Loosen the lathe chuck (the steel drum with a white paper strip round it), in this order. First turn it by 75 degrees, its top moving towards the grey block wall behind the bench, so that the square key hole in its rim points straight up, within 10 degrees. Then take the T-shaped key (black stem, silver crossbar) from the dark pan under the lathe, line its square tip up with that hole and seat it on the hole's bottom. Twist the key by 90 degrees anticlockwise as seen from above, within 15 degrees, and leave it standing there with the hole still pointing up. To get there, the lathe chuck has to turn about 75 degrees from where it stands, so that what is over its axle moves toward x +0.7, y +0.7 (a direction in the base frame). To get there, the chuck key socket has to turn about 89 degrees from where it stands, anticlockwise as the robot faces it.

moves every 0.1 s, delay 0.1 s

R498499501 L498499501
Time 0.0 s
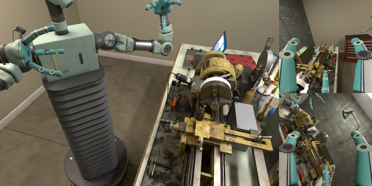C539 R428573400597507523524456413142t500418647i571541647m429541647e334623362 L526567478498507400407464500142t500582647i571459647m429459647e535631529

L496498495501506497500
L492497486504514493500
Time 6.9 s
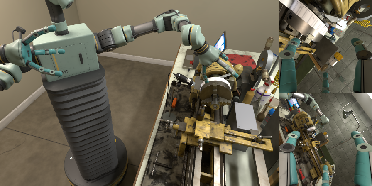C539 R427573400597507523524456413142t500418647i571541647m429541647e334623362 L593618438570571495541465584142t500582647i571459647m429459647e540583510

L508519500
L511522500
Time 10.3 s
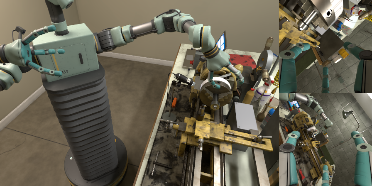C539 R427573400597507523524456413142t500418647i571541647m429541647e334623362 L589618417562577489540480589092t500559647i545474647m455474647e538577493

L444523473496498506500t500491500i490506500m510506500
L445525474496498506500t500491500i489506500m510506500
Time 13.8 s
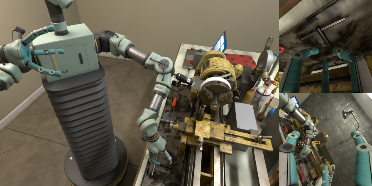C539 R427573400597507523524456413142t500418647i571541647m429541647e334622362 L527713381536590477528513595038t500531647i522487647m479488647e527620449

Li491505501m509505501
Li489507499m512507499
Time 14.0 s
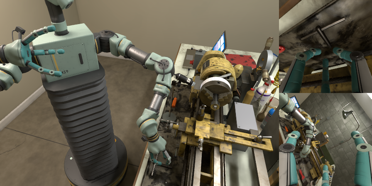C539 R427573400597507523524456413142t500418647i571541647m429541647e334622362 L527713381536590477528513595031t500532647i517490648m484491648e527620449

Li490506498m509505498
hold
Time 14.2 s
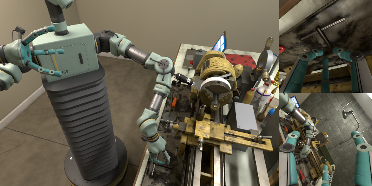C539 R427573400597507523524456413142t500418647i571541647m429541647e334622362 L527713381536590477528513595020t500532647i510494648m491495648e527620449

hold
hold
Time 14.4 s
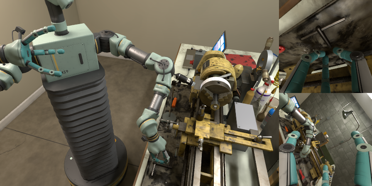C539 R427573400597507523524456413142t500418647i571541647m429541647e334622362 L527713381536590477528513595017t500532647i508496647m492496647e527620449

L497508500499501501500
L496518499499502501500
L496525499
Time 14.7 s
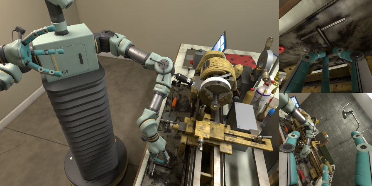C539 R427573400597507523524456413142t500418647i571541647m429541647e334622362 L526715381535590476528514595017t500532647i507496647m492496647e527622449

L498523499e491516493
L498519500
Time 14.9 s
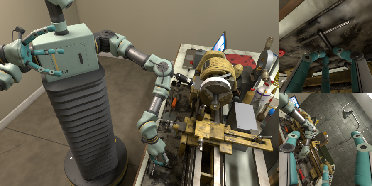C539 R427573400597507523524456413142t500418647i571541647m429541647e334622362 L526719380535590476529514595017t500532647i507496647m492496647e525625448

L499515501
L499513502
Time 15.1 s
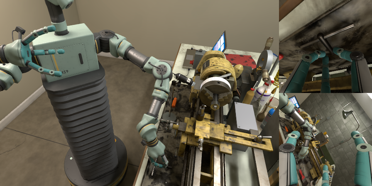C539 R427573400597507523524456413142t500418647i571541647m429541647e334622362 L526723380535590475529514595017t500532647i507496647m492496647e524627447

L500510502
L500506502
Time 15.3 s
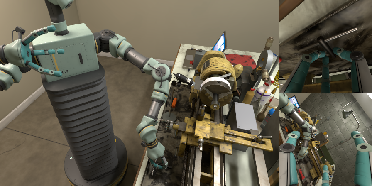C539 R427573400597507523524456413142t500418647i571541647m429541647e334622362 L526725380535590475529514595017t500532647i507496647m492496647e524628447

hold
Lt500502501
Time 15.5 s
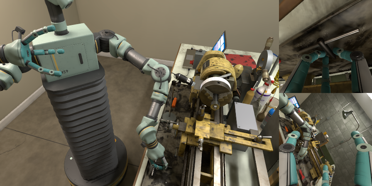C539 R427573400597507523524456413142t500418647i571541647m429541647e334622362 L526726380535590475529514595016t500530646i507496647m492496647e524628447

Lt500503501
Lt500504502
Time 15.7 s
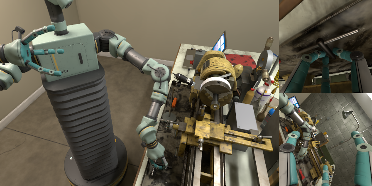C539 R427573400597507523523456413142t500418647i571541647m429541647e334623362 L526726380536590476529514595016t500530646i507496647m492496647e523628447

Lt500498501i496502500m504502500
Lt500497501
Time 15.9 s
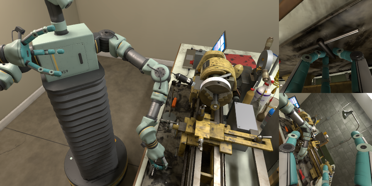C539 R427573400597507523524456413142t500418647i571541647m429541647e334623362 L526726380536590476529514595016t500530646i507496647m492496647e523628447

Lt500496501
Lt500496500
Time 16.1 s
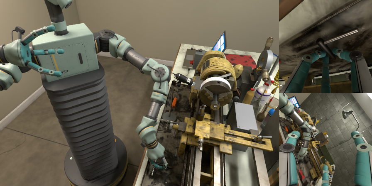C539 R427573400597507523524456413142t500418647i571541647m429541647e334623362 L526726381536590476529514595013t500528646i506497648m493497648e523628447

Lt500496500
Lt500494498i490505494m510505494
